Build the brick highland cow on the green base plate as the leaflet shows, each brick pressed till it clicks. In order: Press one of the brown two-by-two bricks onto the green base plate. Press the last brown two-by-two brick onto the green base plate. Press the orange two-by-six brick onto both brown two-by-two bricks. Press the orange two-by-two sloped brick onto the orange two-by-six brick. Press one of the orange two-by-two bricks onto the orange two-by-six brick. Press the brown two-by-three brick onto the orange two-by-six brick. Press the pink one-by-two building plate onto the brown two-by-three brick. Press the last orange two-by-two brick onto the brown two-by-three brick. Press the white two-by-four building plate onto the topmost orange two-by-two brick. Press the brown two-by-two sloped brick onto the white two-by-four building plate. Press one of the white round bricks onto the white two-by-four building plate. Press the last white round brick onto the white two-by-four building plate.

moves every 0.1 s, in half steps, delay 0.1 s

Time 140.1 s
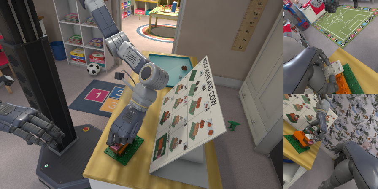C537 R439595320542590486589456486096t515488623i521606624m504606625r487607622l472604602e333514316 L489611335486598512552497585016t517475607i517433608m506455563r490457556l478458551e480563419

L499518503
L499520503
L500522504
L498518505
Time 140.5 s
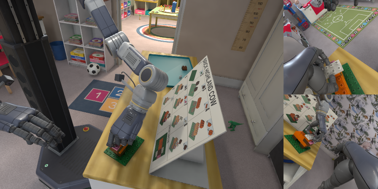C537 R439595320542590486589456486096t515488623i521606624m504606625r487607622l472604602e333514316 L489612335487598511552497585015t517475606i517434606m506455563r490457556l478458551e480563418

L498518505t501488497i502512496
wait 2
L498512505t500494498i501506498
L498506505t499500500i500501500
L498502505t500502500i500499500
L498500505t500504500i500498500
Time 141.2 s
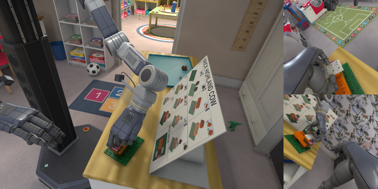C537 R439595320542590486589456486096t515488623i521606624m504606625r487607622l472604602e333514316 L489612335487598512552497585016t517475606i517433606m506455563r490457556l478458551e480563418

L498500505t499505500i499496500
L498496505t498507501i499493500m500501503r500501502l500501502
L500482504t499504501i499493501m500501506r500504504l500501504
L499470503r500501505l500501503
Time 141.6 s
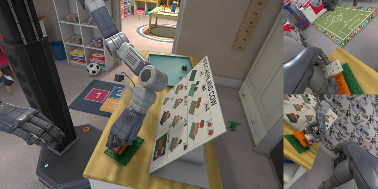C537 R439595320542590486589456486096t515488623i521606624m504606625r487607622l472604602e333514316 L489612335487598512552497585024t516481606i517427606m506456564r490457557l478459552e480563419

L498464501m500500506r500501503l501501505
L499466503m500500506r500500506
L499478503l501501504
hold
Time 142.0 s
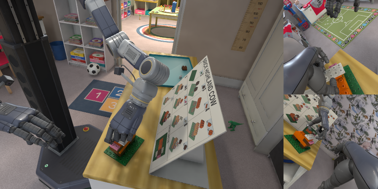C537 R439595320542590486589456486096t515488623i521606624m504606625r487607622l472604602e333514316 L489605335487598512552497585027t516482607i516424607m506456572r490459563l478460557e481562419

L499498503r500500502
Ll500500501
Li500500501
Lt501502504i499497506
Lt502509512i498488514
Lt501520517i499477516
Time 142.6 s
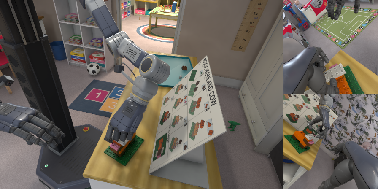C537 R439595320542590486589456486096t515488623i521606624m504606625r487607622l472604602e333514316 L489604335486598512552497585029t516483609i516422611m506456574r490460566l478461560e481562419

Lt500526512i500475509
Lt500521505i501484503
Lt499510500i501493499
Lt498504499
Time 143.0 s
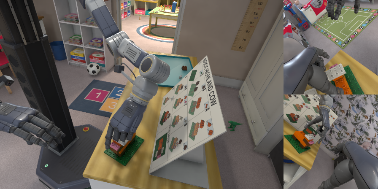C537 R439595320542590486589456486096t515488623i521606624m504606625r487607622l472604602e333514316 L489604335486598512552497585069t517510624i515395624m506456574r490460566l478461560e481562419

hold
hold
hold
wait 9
L501476506t500492502i500508502
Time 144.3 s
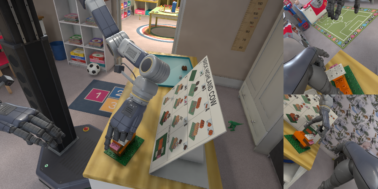C537 R439595320542590486589456486096t515488623i521606624m504606625r487607622l472604602e333514316 L489604335486598512552497585071t515512623i515394623m506456574r490460566l478461560e481562419

L506456515500496500500t500483502i500518502
L522458541497486499500i500518501
L536472569497476499500t500488500i500513500
L547488589499468498500t500491499i500512500
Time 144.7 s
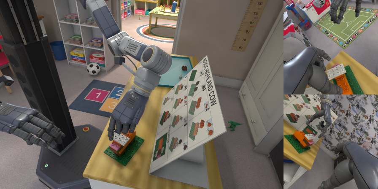C537 R439595320542590486589456486096t515488623i521606624m504606625r487607622l472604602e333514316 L492597341486599510545497589047t515496625i515412625m506456574r490460566l478461560e482567426

L552500595499466498500t500489499i500506500
L552506595499466498500t500490500i500505500e484542574
L550508596499466498500t500496500i500505500
L550510596501466497500t500497500
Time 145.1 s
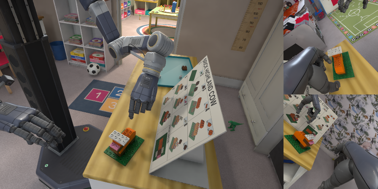C537 R439595320542590486589456486096t515488623i521606624m504606625r487607622l472604602e333514316 L504597361486599505521498598032t515485624i516420625m506456574r490460566l478461560e478577443

L552510595501466497500t500500499i500502500
L552508595500466496500t500491499i500509499m500500499r500500499l501500499
L553508597500466496500t500498500i500503500m499500500r500501500l501500500
L552510595501466497500t500492500i500509499m500500498r500500498l501500498
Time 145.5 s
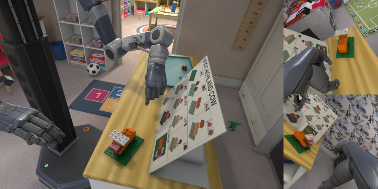C537 R439595320542590486589456486096t515488623i521606624m504606625r487607622l472604602e333514316 L515599382488599501494498600024t515481624i515427625m506456574r490460566l479461559e470583453

L552510595501466497500t500503501i500495501m500500501r500500501l500500501
L552508595501466497500
L552508595501466497500l500500501
L552508595501466497500
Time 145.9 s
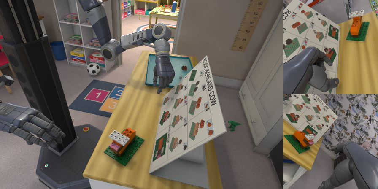C537 R439595320542590486589456486096t515488623i521606624m504606625r487607622l472604602e333514316 L527602403489599498467498595026t515481624i515425626m506456574r490460566l479461560e465585458

L551508593501466497500
L551508593501466497500
L550510596501466497500
L550510596503466497500
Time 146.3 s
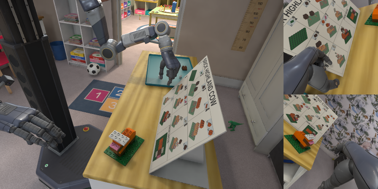C537 R439595320542590486589456486096t515488623i521606624m504606625r487607622l472604602e333514316 L539604424492600496444499583027t515482625i515424626m506456574r490460566l479461560e463585461

L551508593503466497500
L553508593503464497500
L552508595503464497500
L550508596503466497500
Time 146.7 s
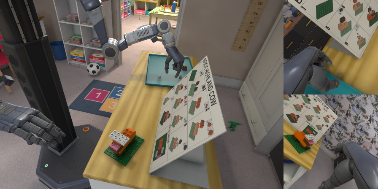C537 R439595320542590486589456486096t515488623i521606624m504606625r487607622l472604602e333514316 L551606444495600496423499564027t515482625i515424626m506456574r490460566l479461560e466584464

L551508593503466497500
L551508593503464497500
L551508593503464497500
L551508593503466497500
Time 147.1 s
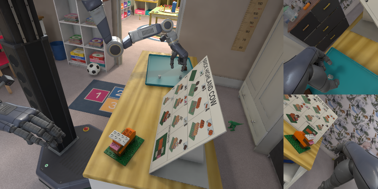C537 R439595320542590486589456486096t515488623i521606624m504606625r487607622l472604602e333514316 L563608466498600496409500541027t515482625i515424626m506456574r490460566l479461560e471582467

L551508593504466498500
L551508593504466498500
L549508590504466498500e533474527
L544512583504468498500
